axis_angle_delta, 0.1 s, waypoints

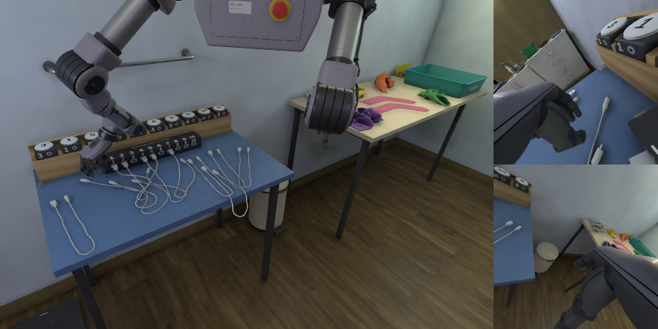R 190 -250 205, 0 0 -100, 100 0 0, 96, tips 15 -12 123, 26 105 124, 5 106 125, -16 106 122, -40 102 103. L 19 572 74, -1 1 -100, 72 -70 -1, 23, tips 15 -28 124, 22 -66 126, 5 -66 125, -11 -40 66, -27 -37 59. Base. Camera -812 -65 695, 84 8 -54, 12 -99 4

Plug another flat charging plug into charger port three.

right position: 0.0 0.0 0.0; rotation: -0.95 -0.27 -0.14 0.1
left position: -6.7 4.5 0.1; rotation: -0.27 -0.16 0.95 1.5; gripper: 2.4; thumb: 0.0 0.0 0.0; index: 0.1 -0.1 0.0; middle: 0.0 -0.1 0.1; ring: 0.0 0.0 0.0; little: 0.0 0.0 0.0
base: 0.0 0.0 0.0
